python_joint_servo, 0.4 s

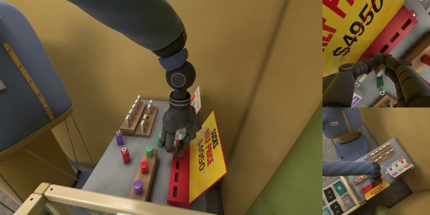R joints 120 5 -124 102 -57 21 -43, 720 96 908, 4 -3 -100, -68 -73 0, 0, tips 0 -7 174, 15 2 174, -15 14 179. Torso joints 608. Camera 792 -251 1308, -30 78 -54, 94 35 -2
arm.servo_j([2.092, 0.081, -2.158, 1.774, -0.987, 0.369, -0.745])
arm.gripper.move(0.000)
arm.move_thumb(0.000, -0.007, 0.174)
arm.move_index(0.015, 0.002, 0.174)
arm.move_middle(-0.015, 0.014, 0.179)
torso.move(0.608)

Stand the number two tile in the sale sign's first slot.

arm.servo_j([2.098, 0.012, -2.174, 1.735, -1.049, 0.401, -0.721])
arm.move_thumb(0.000, 0.012, 0.164)
arm.move_index(0.015, -0.007, 0.170)
arm.move_middle(-0.015, -0.008, 0.169)
